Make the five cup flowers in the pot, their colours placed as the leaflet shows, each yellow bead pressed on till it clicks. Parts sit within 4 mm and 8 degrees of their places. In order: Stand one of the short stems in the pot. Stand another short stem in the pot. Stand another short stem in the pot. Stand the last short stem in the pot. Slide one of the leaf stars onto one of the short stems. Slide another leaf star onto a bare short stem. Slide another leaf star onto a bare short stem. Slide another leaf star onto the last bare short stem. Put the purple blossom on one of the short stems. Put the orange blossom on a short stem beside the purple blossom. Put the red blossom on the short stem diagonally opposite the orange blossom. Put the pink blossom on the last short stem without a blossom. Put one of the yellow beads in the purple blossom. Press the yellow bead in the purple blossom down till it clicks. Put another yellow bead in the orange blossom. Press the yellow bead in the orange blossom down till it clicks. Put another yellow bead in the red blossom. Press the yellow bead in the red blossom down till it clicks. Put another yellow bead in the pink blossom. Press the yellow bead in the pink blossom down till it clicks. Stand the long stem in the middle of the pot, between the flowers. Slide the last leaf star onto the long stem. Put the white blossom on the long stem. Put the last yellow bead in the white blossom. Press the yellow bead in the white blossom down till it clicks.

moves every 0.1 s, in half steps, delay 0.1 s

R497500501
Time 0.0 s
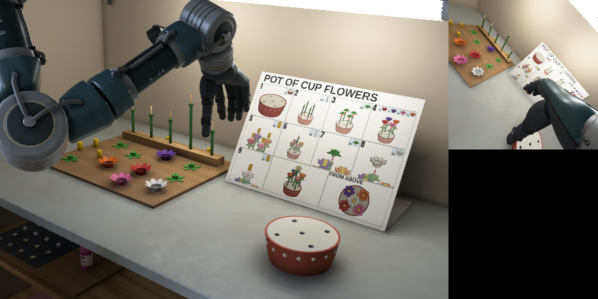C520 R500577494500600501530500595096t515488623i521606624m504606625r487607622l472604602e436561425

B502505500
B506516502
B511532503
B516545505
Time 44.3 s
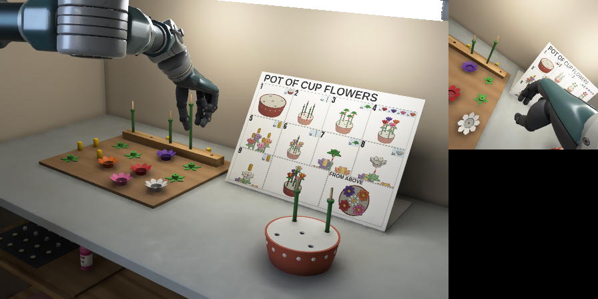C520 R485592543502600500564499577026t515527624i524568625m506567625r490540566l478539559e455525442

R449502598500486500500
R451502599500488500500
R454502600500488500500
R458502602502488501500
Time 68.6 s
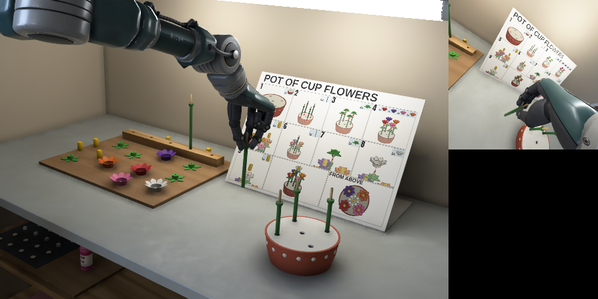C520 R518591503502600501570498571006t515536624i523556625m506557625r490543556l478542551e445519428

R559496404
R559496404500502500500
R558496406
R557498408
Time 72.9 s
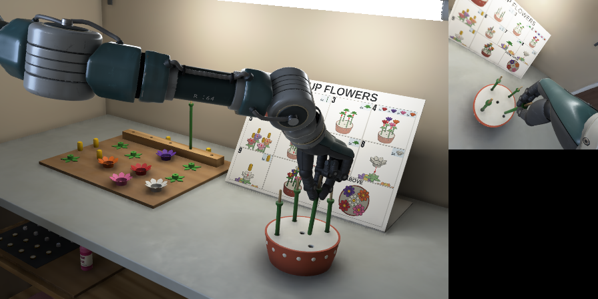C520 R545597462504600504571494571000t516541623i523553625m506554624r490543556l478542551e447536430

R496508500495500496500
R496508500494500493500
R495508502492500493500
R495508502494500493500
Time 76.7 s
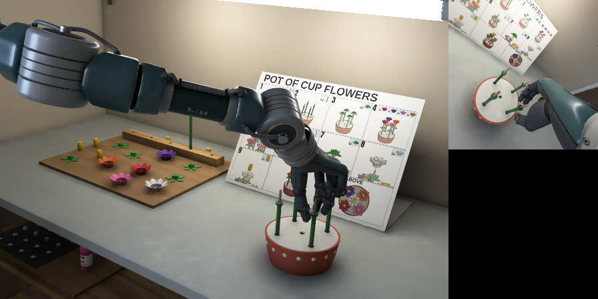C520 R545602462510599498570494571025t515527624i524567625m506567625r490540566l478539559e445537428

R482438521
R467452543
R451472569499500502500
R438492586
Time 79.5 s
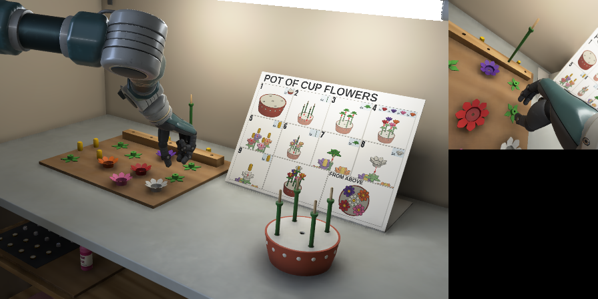C520 R473623561500600500571500570026t515527624i524567625m506568625r490540566l478539559e464537469

hold
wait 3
R500498496
hold
hold
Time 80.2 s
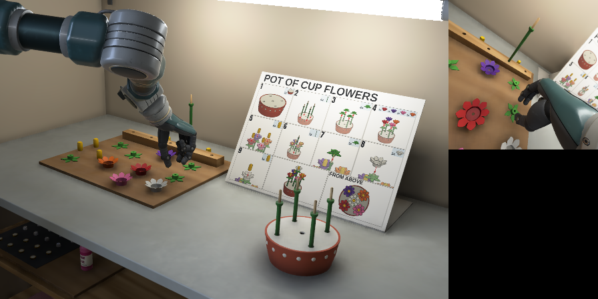C520 R473623560500600500571500570026t515527624i524567625m506568625r490540566l478539559e464537468

hold
R496510499
R497524497
R499534497
R498534499
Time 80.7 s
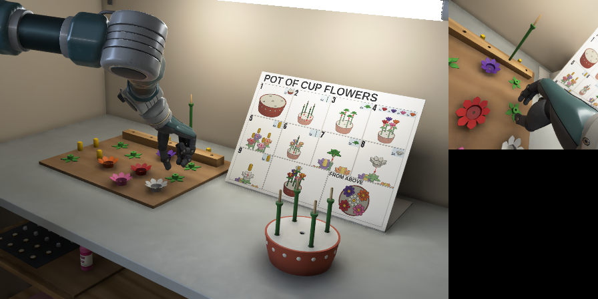C520 R473625560500600500571500570026t515527624i524567625m506568625r490540566l478539559e465538469

R498526499
R496516499
hold
hold
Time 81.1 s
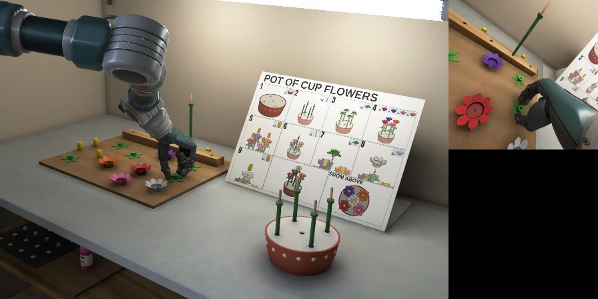C520 R473631560500600500571500570026t515527624i524567625m506568625r490540566l478539559e465540471

hold
Rt500505500i500495500m500495500
hold
Rt500505500i500495500m500495500
Rt500504500i500495500m500495500
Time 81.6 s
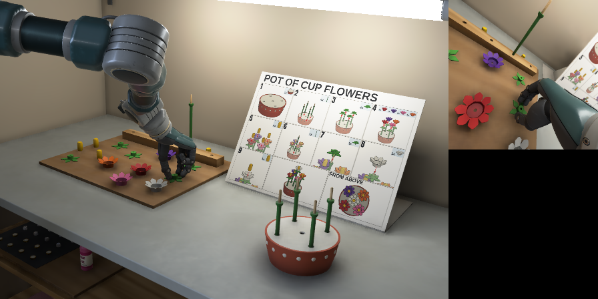C520 R473631560500600500571500570018t515531624i524563625m506563625r490540566l478539559e465540471

Rt500504500i500495500m500495500
Rt500504500i500495500m500495500
Rt500499500i500500499m500495500
Rt500503499i500498499m500499499
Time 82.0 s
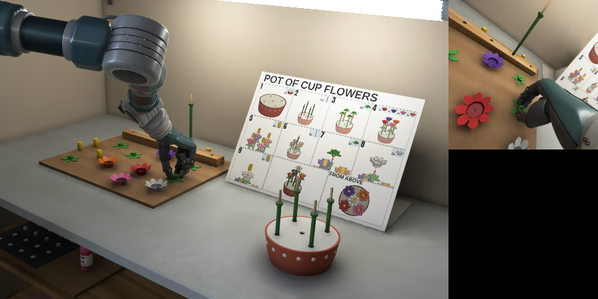C520 R473631560500600500571500570011t515533625i524559626m506559626r490540566l478539559e465540471

Rt501508498i499497499m500497498r500500498l501500499
Rt501510497r500500497l501500497
Rt500505499i500498500m500498499
Rm500497499r500500497
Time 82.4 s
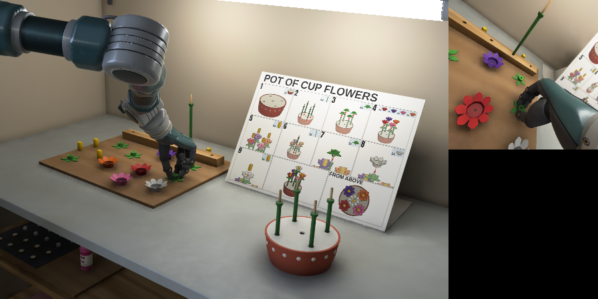C520 R473631560500600500571500570009t516535624i523557625m506559625r490540564l479539557e465540471

Rt500505498i500498499r500500497l500501498
hold
Rt500507498i499497499m500495498r500501498l500501498
R499492497r500501498l500501498
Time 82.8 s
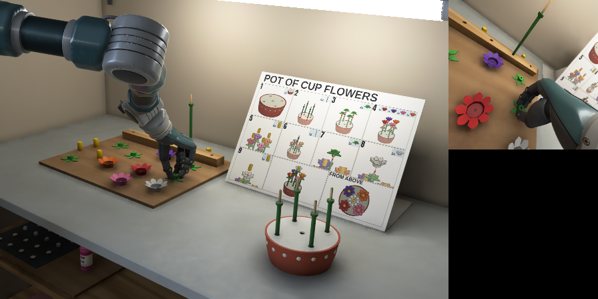C520 R473631560500600500571500570009t516534624i524557625m506559626r490540561l479540555e465540471

R500480496
R512462485r500501498
R528448465l500500499
R545442446
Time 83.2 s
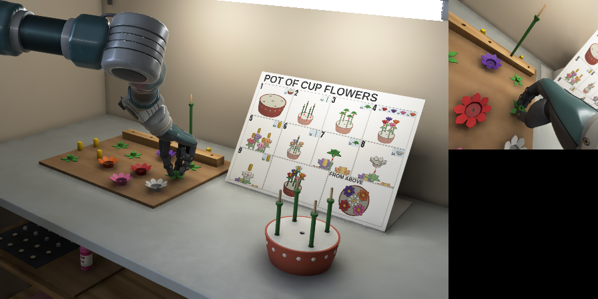C520 R475626558500600500571500570008t515534624i524556625m506559625r490541558l478541553e464536466

R557446434500498500500t500508498r499501499
R563452427l500501499e480464428
R564456425500498500500e474470431
R564458425500498500500r500501499
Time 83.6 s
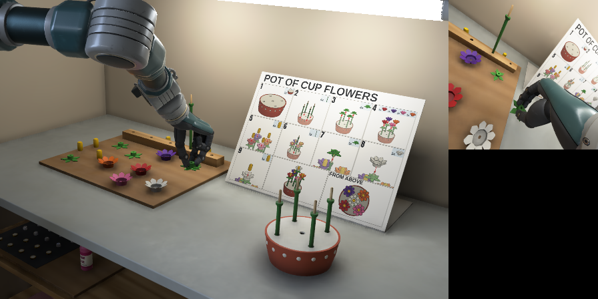C520 R488616544500600500570500571008t515534624i524556625m506559625r490542557l478541552e460528451

R564460424500496500500
R567460422
R566458424500498500500i499497499r500500499
R564460426500496500500l500500499
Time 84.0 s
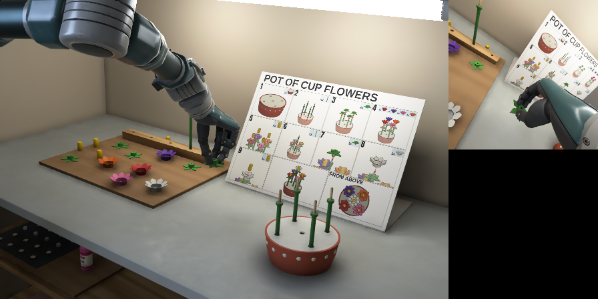C520 R500608531500600500569500572008t515534624i524556625m506559625r490543557l478542552e455523443

R564460426e481486472
R566460426500496500500e483500472
R564460426e486510475
R564460426
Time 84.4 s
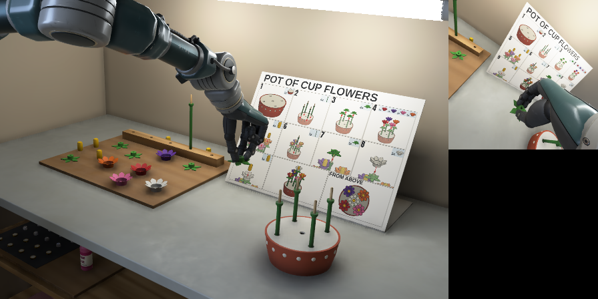C520 R516599513500600500567500574008t515534624i523556625m506559625r490543556l478542551e450520435

R564462426500496500500
R566464426
R563466427
R558476434498498499500
